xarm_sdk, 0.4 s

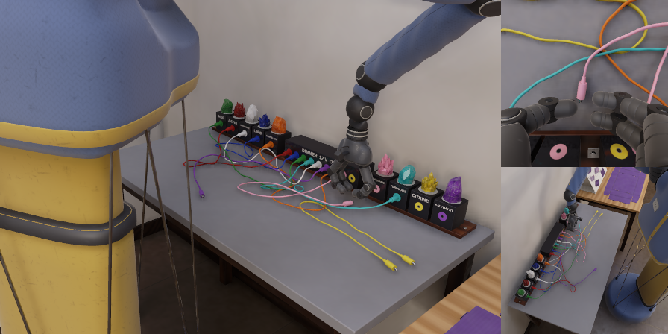R 554 -485 35, 0 0 -100, 54 84 0, 18, tips 0 -21 158, 15 20 160, -15 19 160. Base. Camera -837 -649 723, 86 30 -41, 34 -94 2
arm.set_servo_cartesian([554.3, -485.2, 35.0, 179.9, 0.2, 147.5])
arm.set_gripper_position(101)
arm.move_thumb(0.0, -21.1, 158.3)
arm.move_index(15.2, 19.5, 159.7)
arm.move_middle(-15.2, 19.4, 159.7)
base.move(0.0, 0.0, 0.0)

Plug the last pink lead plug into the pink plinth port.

arm.set_servo_cartesian([532.0, -476.2, 7.4, 179.7, 0.4, 142.2])
arm.set_gripper_position(100)
arm.move_thumb(0.0, -21.4, 158.7)
arm.move_index(15.2, 19.4, 159.7)
arm.move_middle(-15.2, 19.3, 159.8)
base.move(-0.1, 0.0, 0.0)
